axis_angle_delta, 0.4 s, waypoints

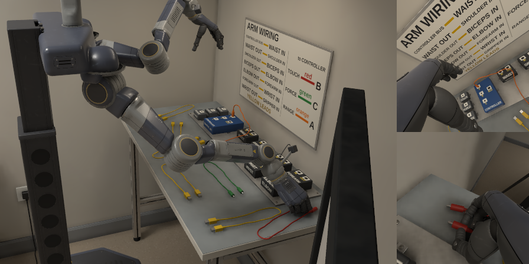R 684 -442 798, 44 6 -90, 14 -99 0, 1, tips 20 34 106, 19 56 108, 7 44 70, -10 40 62, -21 40 56. L 575 160 1214, 0 0 -100, -100 0 0, 96, tips 15 12 123, 21 -106 124, 4 -106 125, -13 -107 122, -28 -104 102. Base. Camera -118 -1380 1637, 36 83 -43, 92 -38 3

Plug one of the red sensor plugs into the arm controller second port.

right position: -0.2 0.0 -0.1; rotation: -0.76 0.54 -0.36 0.4; gripper: 0.0; thumb: 0.0 1.9 -1.1; index: 0.4 -2.0 -1.4; middle: 0.0 0.0 -0.4; ring: 0.0 0.0 -0.3; little: 0.0 0.1 -0.3
left position: 0.1 0.0 0.0
base: 0.0 0.0 0.0
